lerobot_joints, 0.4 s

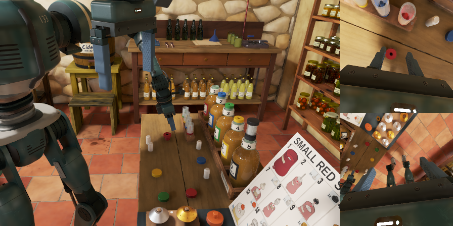R joints 117 13 -97 62 -66 102 -130, 526 -69 508, 0 0 -100, 0 -100 0, 110. L joints 32 86 -75 112 48 -50 89, 318 466 84, 19 18 -97, 69 -72 -1, 50. Torso joints 451. Base. Camera 813 -419 655, -44 77 -45, 86 51 3
{"right_j1.pos": 117.4, "right_j2.pos": 13.0, "right_j3.pos": -96.9, "right_j4.pos": 61.7, "right_j5.pos": -66.0, "right_j6.pos": 102.1, "right_j7.pos": -130.4, "right_grip.pos": 100, "left_j1.pos": 32.0, "left_j2.pos": 86.4, "left_j3.pos": -75.3, "left_j4.pos": 111.7, "left_j5.pos": 48.0, "left_j6.pos": -50.3, "left_j7.pos": 88.6, "left_grip.pos": 46, "t1.pos": 451.2, "forward.pos": 0.0, "left.pos": 0.0, "turn_left.pos": 0.0}

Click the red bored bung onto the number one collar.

{"right_j1.pos": 117.4, "right_j2.pos": 13.0, "right_j3.pos": -96.9, "right_j4.pos": 61.7, "right_j5.pos": -66.0, "right_j6.pos": 102.1, "right_j7.pos": -130.4, "right_grip.pos": 100, "left_j1.pos": 29.1, "left_j2.pos": 85.4, "left_j3.pos": -77.2, "left_j4.pos": 111.4, "left_j5.pos": 43.1, "left_j6.pos": -47.9, "left_j7.pos": 94.0, "left_grip.pos": 46, "t1.pos": 451.2, "forward.pos": 0.0, "left.pos": 0.1, "turn_left.pos": 0.0}
